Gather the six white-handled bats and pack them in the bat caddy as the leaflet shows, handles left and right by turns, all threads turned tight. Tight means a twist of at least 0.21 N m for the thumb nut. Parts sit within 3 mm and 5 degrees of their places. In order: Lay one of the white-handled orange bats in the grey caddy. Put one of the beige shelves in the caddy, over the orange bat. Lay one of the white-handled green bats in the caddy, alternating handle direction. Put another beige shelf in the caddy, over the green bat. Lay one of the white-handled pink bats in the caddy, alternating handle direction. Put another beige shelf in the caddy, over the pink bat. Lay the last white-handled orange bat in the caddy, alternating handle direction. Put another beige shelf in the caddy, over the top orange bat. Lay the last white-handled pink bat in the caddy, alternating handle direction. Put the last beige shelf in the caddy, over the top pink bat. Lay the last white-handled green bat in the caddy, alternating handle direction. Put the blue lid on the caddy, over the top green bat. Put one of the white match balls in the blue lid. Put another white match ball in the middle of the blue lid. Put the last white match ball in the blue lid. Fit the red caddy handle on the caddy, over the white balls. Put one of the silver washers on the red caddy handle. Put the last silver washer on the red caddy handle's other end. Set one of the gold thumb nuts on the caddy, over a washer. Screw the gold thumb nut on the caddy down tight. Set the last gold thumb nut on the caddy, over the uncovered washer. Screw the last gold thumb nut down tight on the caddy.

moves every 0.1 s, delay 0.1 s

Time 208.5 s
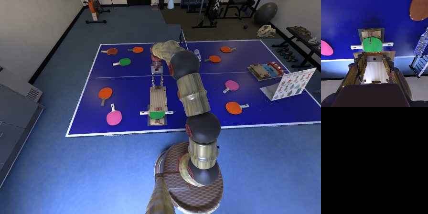C561 R494679400502595469600500505049e522570329 E497560

R496518487497500501500
R495521485497500501500
R496521485497500502500
R496519488
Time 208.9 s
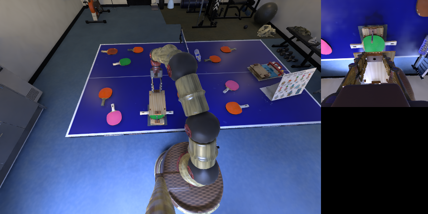C561 R492688395500594465600501505049e521573330 E497560

R498517492
R500514496499500500500
R501511498
R501507499
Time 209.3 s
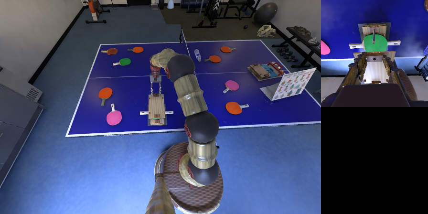C561 R490696392500593464600502505049e520576331 E497560

R501502499
hold
hold
hold
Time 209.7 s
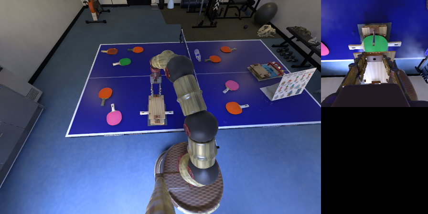C561 R490699392499593464600503505049e520577332 E497560

hold
hold
R502498499
R503497499
R503497499
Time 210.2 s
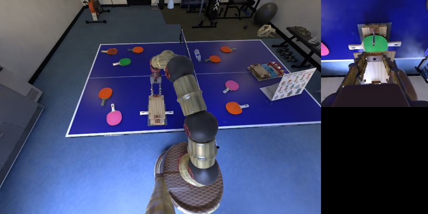C561 R490699392500593464600502505049e520577332 E497560

hold
hold
R501498501
R500499504
R500500508
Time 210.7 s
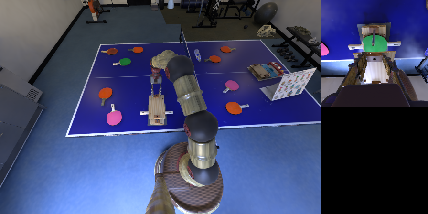C561 R491699393500593464600502505049e520577332 E497560

R499501511499500501500
R499501511
R500500510
R500500506500499500500
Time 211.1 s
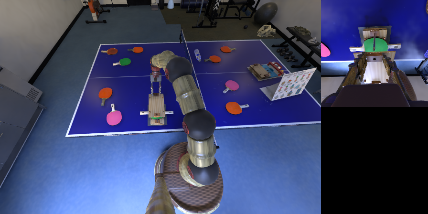C561 R490700397499593463600503505049e520581335 E497560

R500501502
R500500500
hold
hold
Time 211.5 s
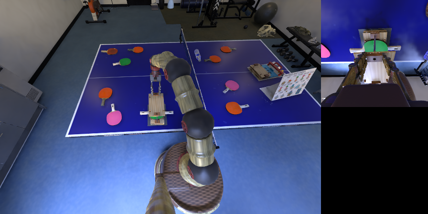C561 R489701399499593463600503506049e519583337 E497560

hold
R502499499
R502500499
R501502498
R501503498
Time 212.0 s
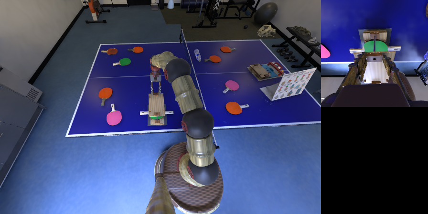C561 R490701399499593463600503506049e519584337 E497560

R501503498
R502503499
R502503499
R502503499
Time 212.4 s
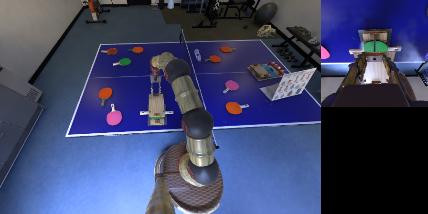C561 R490704399499593463600503506049e519585337 E497560

R501502499
R501503499
R501503498
R501502498
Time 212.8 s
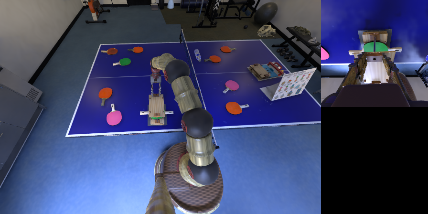C561 R490706399499593463600503505049e519586338 E497560

R501500499
hold
hold
hold
R501500498
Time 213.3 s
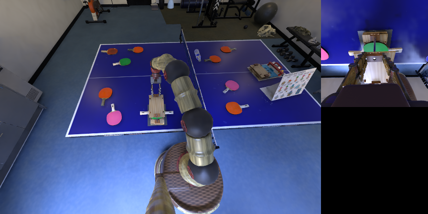C561 R490707399499593463600503506049e519587338 E497560

R501503498500500499500
R501506498
R501507499499500499500
R501509499499500499500
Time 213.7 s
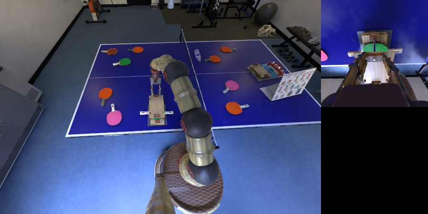C561 R490709399500593463600502506049e518588339 E497560

R501512499
R501513499
R501514499
R501515498
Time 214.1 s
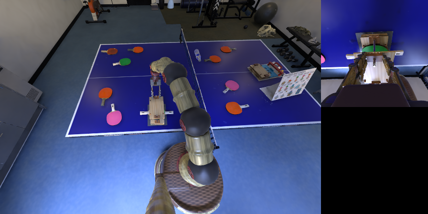C561 R489716399501593463600501506049e517592340 E497560

R501515498
R501515499
R501515499
R501515499
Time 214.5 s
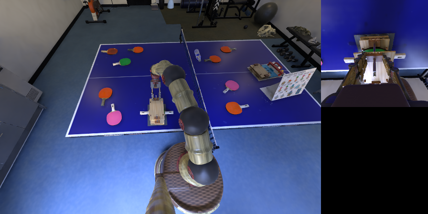C561 R489723399501593463600501506049e517596342 E497560

R501514499
R501515499
R501514499
R501515498
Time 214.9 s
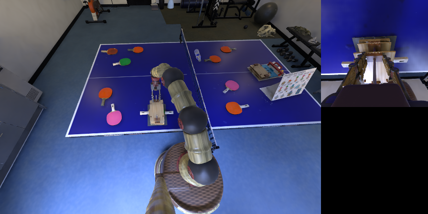C561 R489731399501593463600501506049e516601344 E497560

R501515498
R501512499
R501509499
R501505499
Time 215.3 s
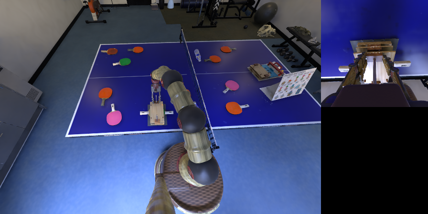C561 R489737399501593463600501506049e516606345 E497560

R501503499
R501501499
R501502499
hold
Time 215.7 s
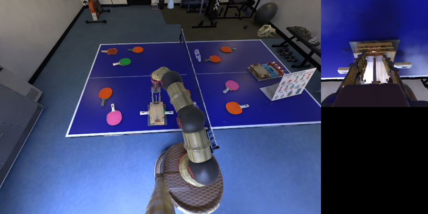C561 R489739399501592462600501506049e515609346 E497560

hold
hold
R501499499502500500515
hold
hold
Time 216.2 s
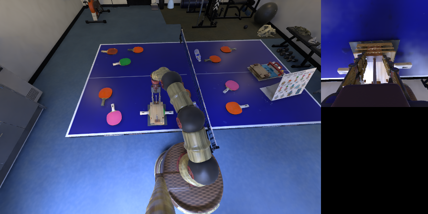C561 R489740399501593462600501506049e515609346 E497560

hold
hold
hold
hold
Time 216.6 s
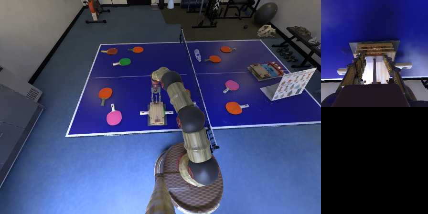C561 R489740399501593463600501506060e515609346 E497560

hold
R501495499
R501489502
R501481505
